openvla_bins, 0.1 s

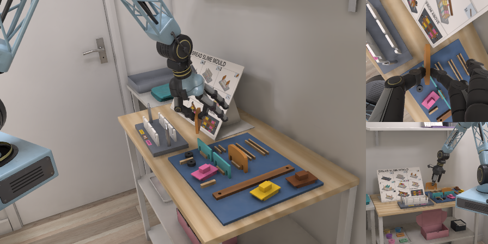R 46 -26 1190, 26 71 65, 96 -11 -26, 3, tips 0 -13 175, 30 101 174, 0 13 177, -30 99 175. Camera 633, -11 -90 -42

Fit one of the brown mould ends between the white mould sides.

121 125 130 130 139 132 0 128 128 128 128 128 128 128 128 128 128 128 128
